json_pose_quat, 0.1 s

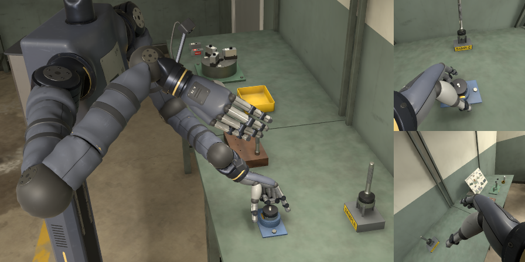R 510 -251 506, 63 50 -60, 64 -76 3, 96, tips 15 -12 123, 21 106 124, 4 106 125, -13 107 122, -28 104 102. L 540 -19 39, 28 -41 -87, -84 -55 0, 61, tips 15 3 125, 14 -102 125, 6 -44 71, -10 -41 63, -22 -40 56. Base. Camera 634 -1154 1023, -21 82 -53, 97 22 -5
{"right": {"position": [0.510, -0.251, 0.506], "rotation": [0.140, -0.837, -0.313, -0.426], "gripper": 0.096, "thumb": [0.015, -0.012, 0.123], "index": [0.021, 0.106, 0.124], "middle": [0.004, 0.106, 0.125], "ring": [-0.013, 0.107, 0.122], "little": [-0.028, 0.104, 0.102]}, "left": {"position": [0.540, -0.019, 0.039], "rotation": [0.121, 0.850, -0.460, 0.227], "gripper": 0.061, "thumb": [0.015, 0.003, 0.125], "index": [0.014, -0.102, 0.125], "middle": [0.006, -0.044, 0.071], "ring": [-0.010, -0.041, 0.063], "little": [-0.022, -0.040, 0.056]}, "base": [0.000, 0.000, 0.000]}

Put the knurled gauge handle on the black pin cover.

{"right": {"position": [0.509, -0.250, 0.506]}, "left": {"position": [0.540, -0.019, 0.040], "gripper": 0.070, "thumb": [0.016, 0.011, 0.124], "index": [0.015, -0.106, 0.124], "middle": [0.006, -0.044, 0.074], "ring": [-0.010, -0.040, 0.066], "little": [-0.021, -0.039, 0.059]}}
